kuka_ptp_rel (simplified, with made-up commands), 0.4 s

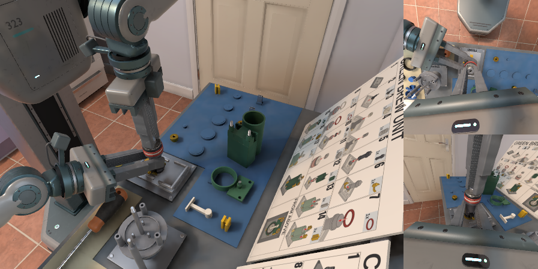R joints 56 64 -80 137 -138 18 25, 486 -80 55, 39 86 -34, 91 -42 0, 29. L joints 110 6 -99 104 -73 79 109, 487 -79 118, 0 0 -100, -26 97 0, 19. Torso joints 620. Camera 808 -386 538, -38 61 -70, 87 49 -4

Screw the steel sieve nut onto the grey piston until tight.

R: PTP_REL {A1 -0.15, A2 -0.03, A3 0.01, A4 -0.06, A5 -0.13, A6 -0.06, A7 -0.02}
R: GRIP(19.7)
L: PTP_REL {A1 -3.48, A2 0.41, A3 3.87, A4 0.15, A5 -2.65, A6 3.94, A7 -44.98}
L: GRIP(8.8)
SET_torso({t1 1.0})
